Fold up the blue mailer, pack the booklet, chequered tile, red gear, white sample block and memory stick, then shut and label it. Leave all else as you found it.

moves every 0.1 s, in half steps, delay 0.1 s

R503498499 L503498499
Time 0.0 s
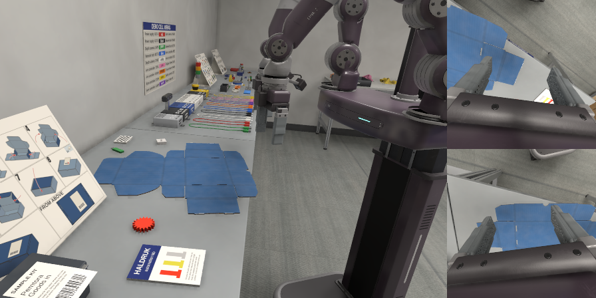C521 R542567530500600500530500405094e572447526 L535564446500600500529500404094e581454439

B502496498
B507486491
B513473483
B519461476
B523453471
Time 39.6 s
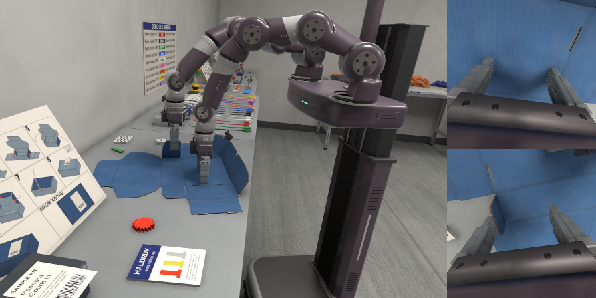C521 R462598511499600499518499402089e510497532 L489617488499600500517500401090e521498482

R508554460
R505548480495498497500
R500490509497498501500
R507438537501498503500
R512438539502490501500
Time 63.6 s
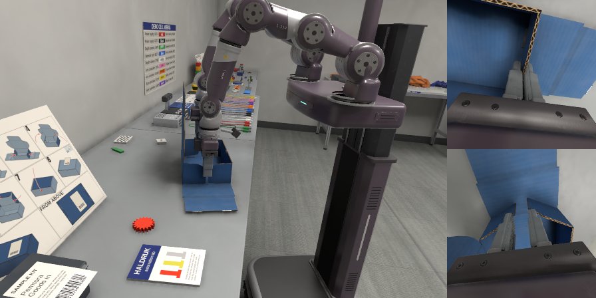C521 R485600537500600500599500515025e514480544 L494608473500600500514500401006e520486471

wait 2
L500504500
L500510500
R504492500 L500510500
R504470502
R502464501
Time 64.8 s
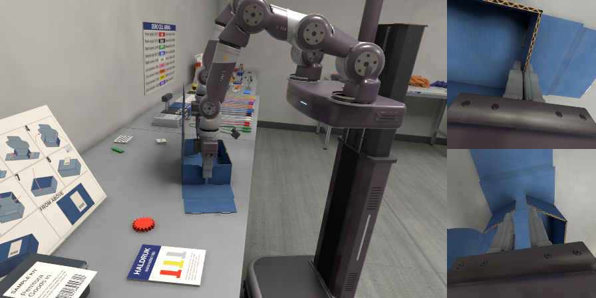C521 R486595537500600500599500515026e515476544 L494609473500600500514500401006e520487471

R499498511500530500540
R497498514500536500524
R499498515500538500500
R500498513500538500500
R500498513500536500500 L503508499
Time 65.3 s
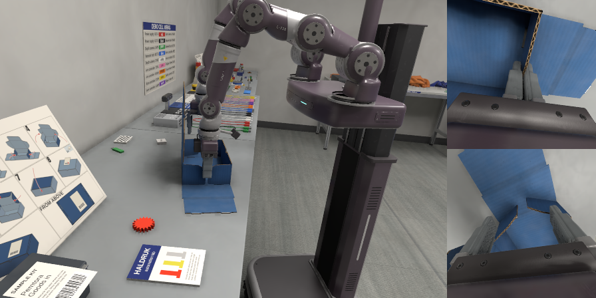C521 R485595540500600500599500488090e515475546 L494609473500600500514500401006e520487471

R500498513500536500500
R498500513500536500500
R498500513500536500500
R500498513500536500500
R500498513502536501500 L502510501
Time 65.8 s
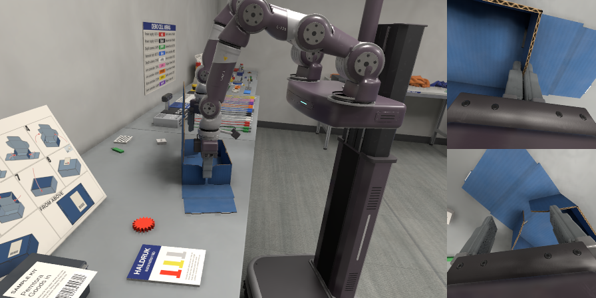C521 R485595544500600500589500455090e515475549 L494609473500600500514500401006e519487471

R498498513502536501500
R498498513500536500500
R497498514500536500500
R497498514500538500500
R498498513500538500500 L501512498
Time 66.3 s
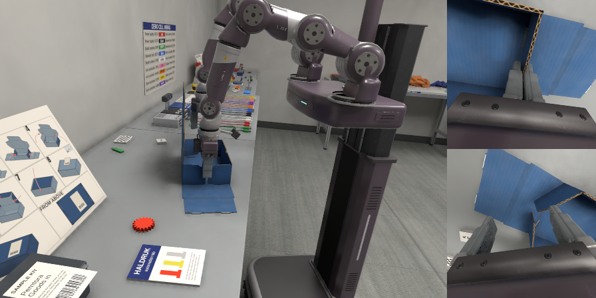C521 R484595547500600500568500427090e515475552 L494609473500600500514500401006e519487471

R500498513500536500500
R500498513500536500500
R498498513500536500500
R498500513500536500500
R497504514500534500500 L503514499
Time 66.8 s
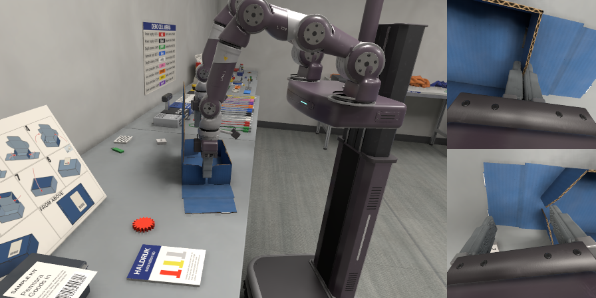C521 R484595551500600500541500409090e514475555 L494609473500600500514500401006e519487471

R497510521498530499500
R497532534494522499500
R494558544492510498500
R495578538494504499500
R498584523
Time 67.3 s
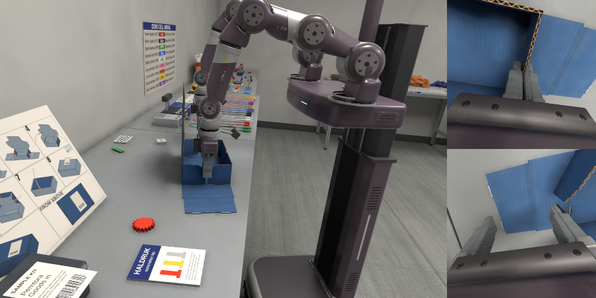C521 R483602559501600496515496401090e511482562 L494609473499600500514500401006e519487471

R500564509499500502500
R502538501
R501516498
hold
hold
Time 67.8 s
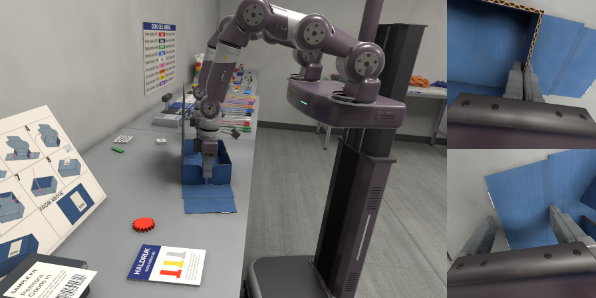C521 R482616563501600495514495401090e507495565 L494609473499600500514500401006e519487471

R501502489
R501502480
R499500479
R499500484
R499500488
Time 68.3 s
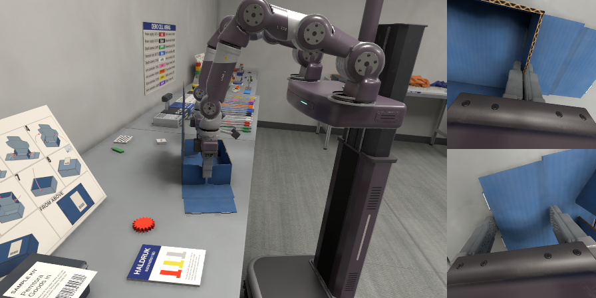C521 R483616560501600495513495401090e507494563 L494609473499600500514500401006e519487471

R500498491
R500492491
R501484489
R502476487
R503468488
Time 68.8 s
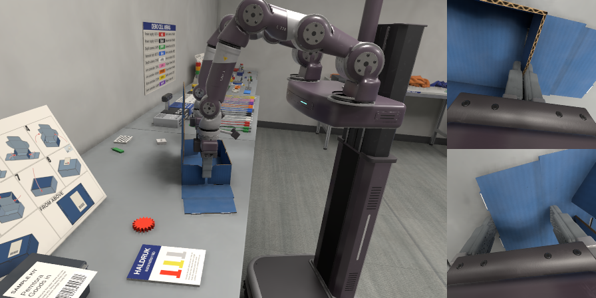C521 R482615559501600495514495401091e508493562 L494609473499600500514500401006e519487471

R503462486
R503460479
R504458469
R507458459
R507460448492500498500
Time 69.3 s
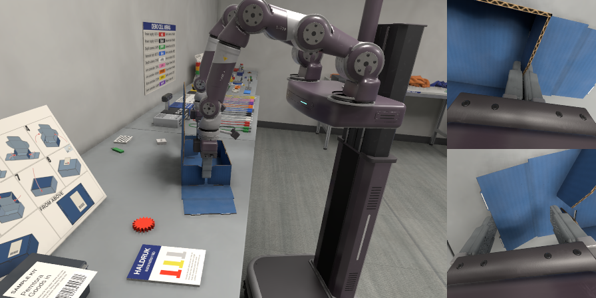C521 R483606556500600495514495401091e510484559 L493609473499600500514500401006e519487471

R508466442486500497500
R509478440476498495500
R510490438465498494500
R507504439462500495500
R506516441466500497500
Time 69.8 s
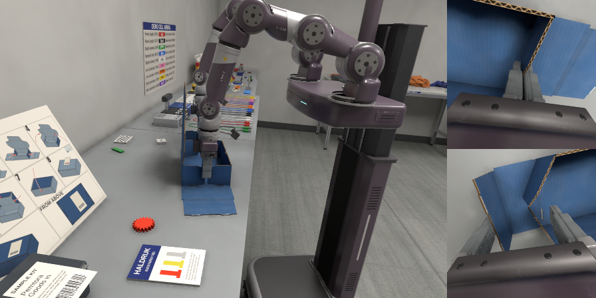C521 R485598541503598479514479403091e513480556 L493610473499600500514500401006e519487471

R507530448477500498500
R507538459
R506542470
R504532482
R500488509504500502500
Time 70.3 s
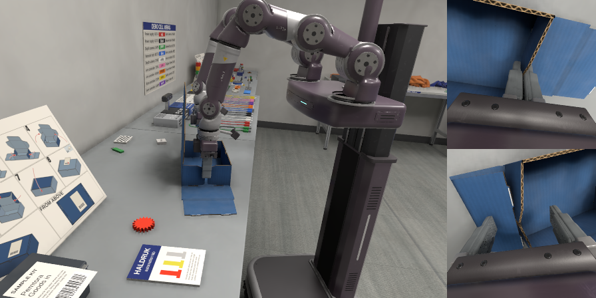C521 R487606529505593464513463408090e511489553 L493610473499600500514500401006e519487471

R497444534508500502500 L505512498
R495426551514500503500
R493434561521500503500
R490462571523500507500
R489494573524500514500
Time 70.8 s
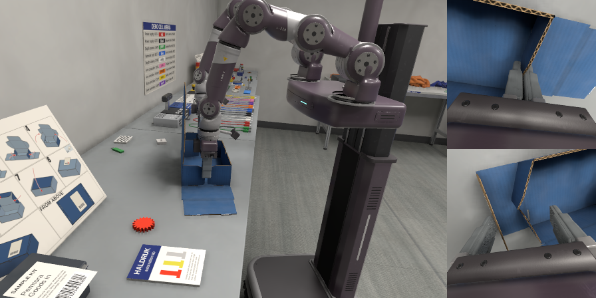C521 R485595538502596473514473405090e514477556 L493610473499600500514500401006e519487471

R489528564523502518500
R491552547517502519500
R494572526512500517500
R499582506509500513500
R504564482506502510500
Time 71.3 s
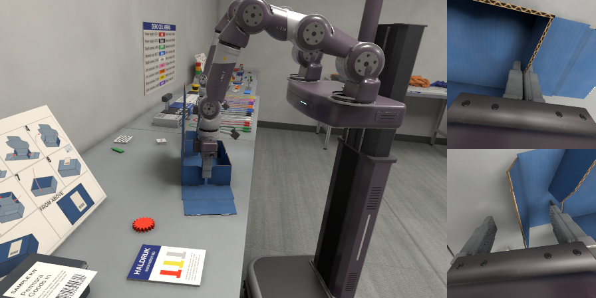C521 R482604553488599489515491402090e514483560 L493610473499600500514500401006e519487471

R506540465
R506524465
R505518476
R502508487
R501504494
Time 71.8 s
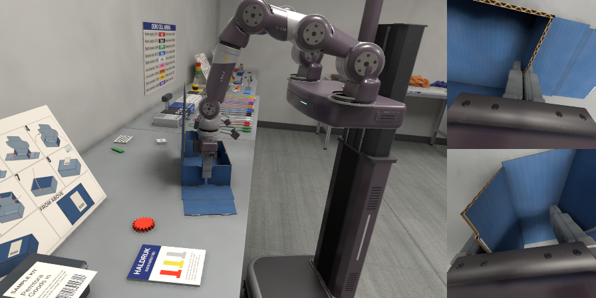C521 R483616547484598492514494401090e516494554 L493610473499600500514500401006e519487471

hold
hold
R501504485
R502504472 L505514498
R501504467 L505516498
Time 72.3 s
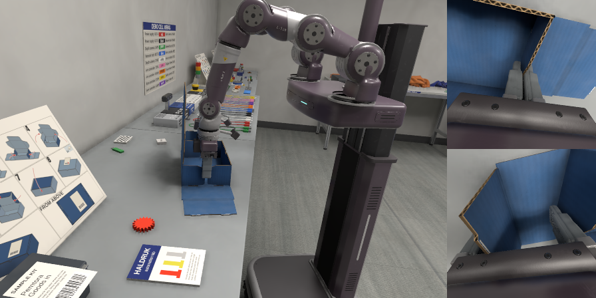C521 R484615545484598492514494401089e515494553 L493610473499600500514500401006e519487471

R501506465
R501506467 L505518498
R500504473
R499496479
R499486484
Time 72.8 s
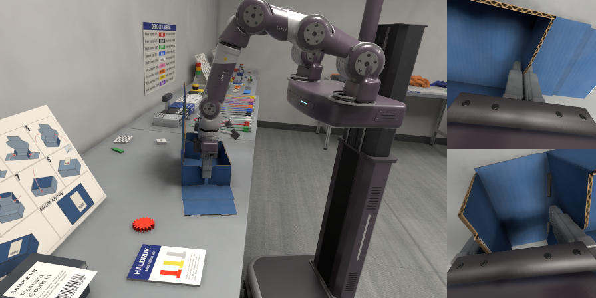C521 R485615538484598492514494401090e515493548 L493610473499600500514500401006e519487471

R498476490500498500500
R501468489499498497497
R500462482497498492509
R503458475493498488500
R505456471484498483500e486462506 Le497516501
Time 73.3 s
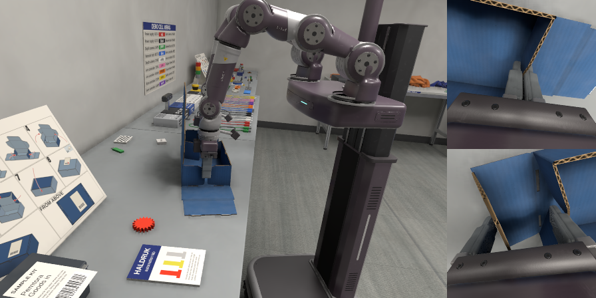C521 R485608536488599491515493401091e513486546 L493610473499600500514500401006e519487471

R506454470477498480500
R507458468469498481500
R507464468465500485500
R507470468463500489500
R508476466462500491500
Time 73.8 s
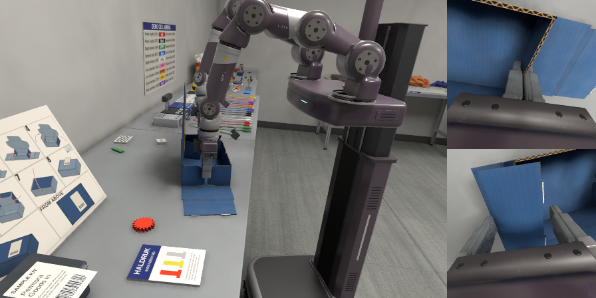C521 R486596529502595468514468406090e512479550 L493610473499600500514500401006e519487471

R506480465460500492500
R507486468461500492500
R506496478476500495500
R504504487487500498500
R504506487492500498500
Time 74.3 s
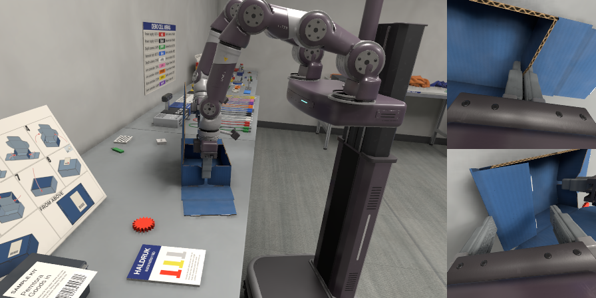C521 R487591524507584446512446417091e511480557 L493610473498600500514500401007e519487471

hold
R503508488496500498500
R503508493507500499500 L508514497
R505508498520502501500 L506510496
R504510500526502501500 L508510493499502497500
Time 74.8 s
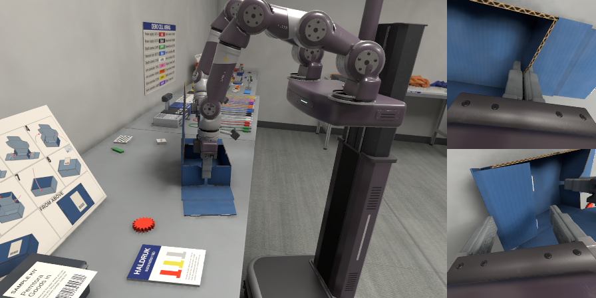C521 R487592524507587451512450414090e511479556 L493610473499600500514500401007e520487471

R505512498528500502500 L508510488
R504514495530500503500 L509512486
R503516493530500503500 L509512486
R502516492517500502500 L507512490
R503516490 L507512495
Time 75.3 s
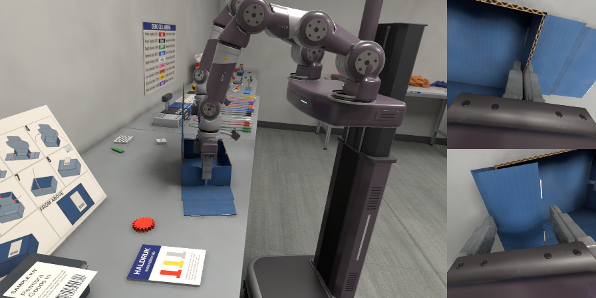C521 R487595523503597476513476404090e514476545 L494609471499600500513500401006e520487470

R502518492
R502522492
hold
R503520490
hold
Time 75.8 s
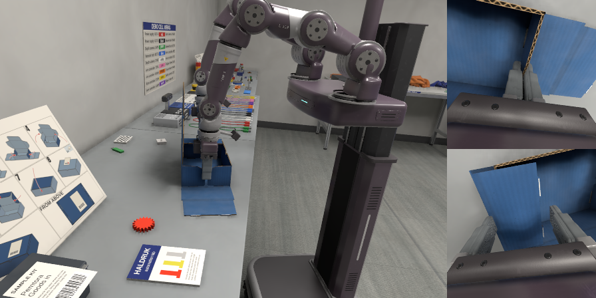C521 R487595523502598479513479403090e514477543 L494610470499600500513500401006e519487470

hold
R503506495
R503496499487500498500
R501492507486500497500
R500492513486500497500
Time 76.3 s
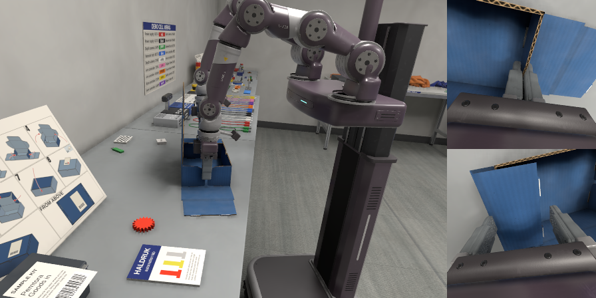C521 R487595524503597476513476404090e514476544 L494609470499600500513500401006e520487470

R499494511
R498496504496500500500
hold
R501500498
hold
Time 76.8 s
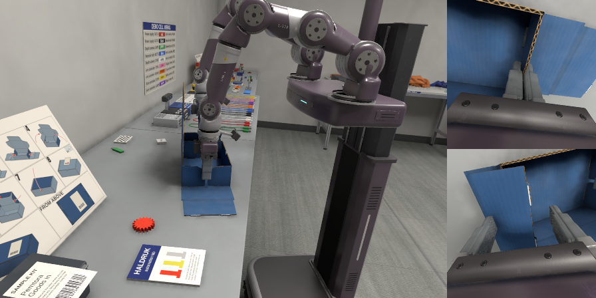C521 R487594525503596471513471405090e513476548 L494610470499600500513500401006e520487469

hold
hold
R503502499
hold
hold
hold
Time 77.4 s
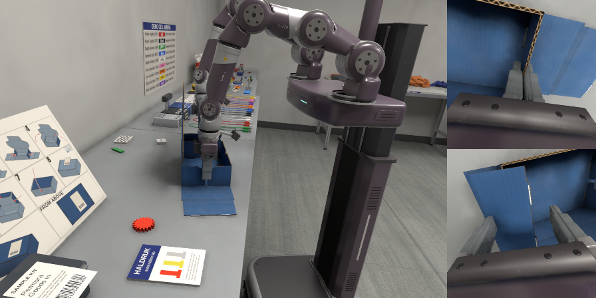C521 R487594526503596471513471405090e513476548 L494610470499600500513500401006e520487470

R499502520492500498500
R496506540486500497500
R494512548487500498500
R495520547494500499500
R496528545
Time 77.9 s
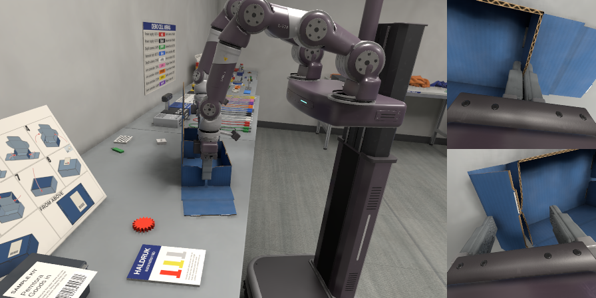C521 R486596533505593464513464408090e511479556 L494610470499600500513500401006e520487470

R497530538
R498518521499500502500
hold
R502500501
hold
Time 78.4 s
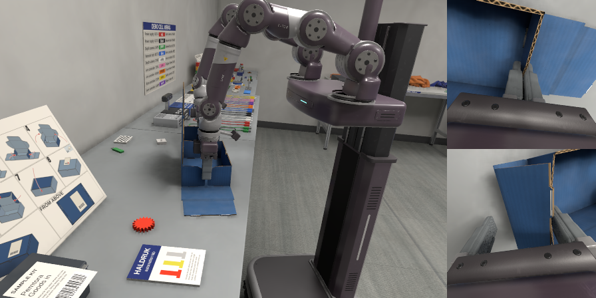C521 R485601541505593462513462408090e509484562 L494610470499600500513500401006e520487470

R502500496
R503502479 L507514499
R504506464
R505502462
R505494467
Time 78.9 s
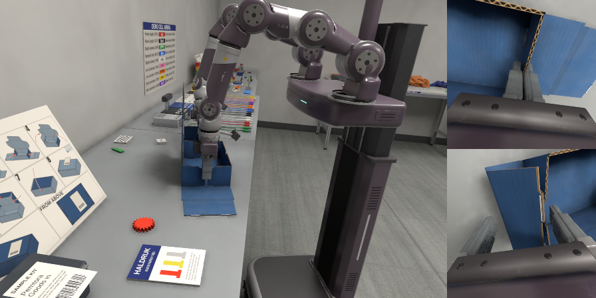C521 R485602537505593463513462408090e509485559 L494610470499600500513500401006e520487470

R505484467
R506476465496500498500
R505472462486500497500
R506470461479500498500
R505472462473500496500
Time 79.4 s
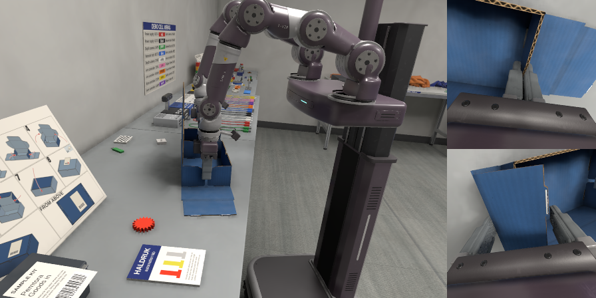C521 R487598528505591459512459410090e511482554 L494610470499600500513500401006e520487470

R505478467471500495500
R503486479479500497500
R502494492491500500500
hold
hold
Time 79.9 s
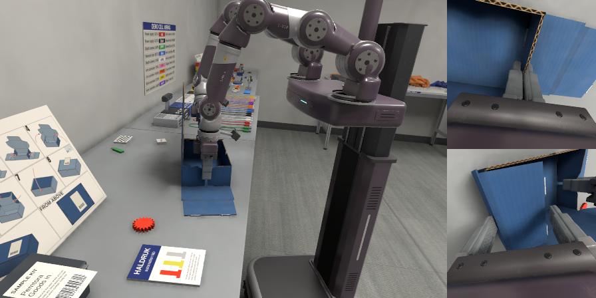C521 R488593521507582443511443419090e511483556 L494610470499600500513500401006e520487470

R501500498500500500482
hold
hold
hold
hold
R501504503504500500500
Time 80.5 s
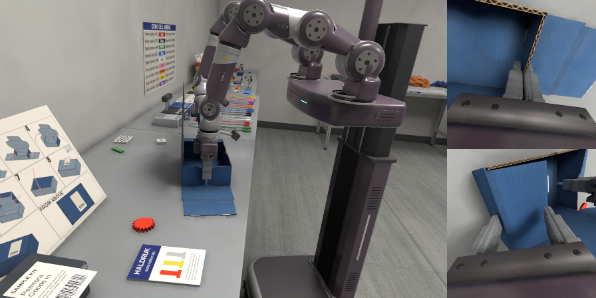C521 R488593521507582443511443419072e510483556 L494610470499600500513500401006e520487470

R498508508506500501500
R499506506
R500502500502500501500
hold
hold
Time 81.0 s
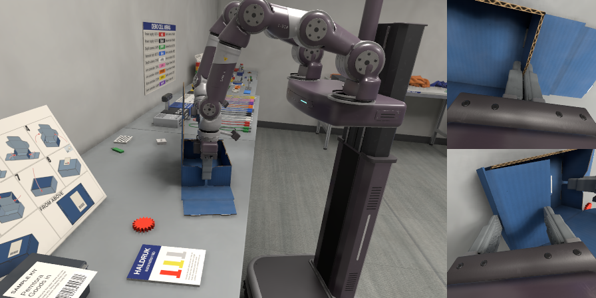C521 R487595523507584446511445417072e510483556 L494610471499600500513500401006e520487470

hold
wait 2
R502498496
hold
hold
R501498498
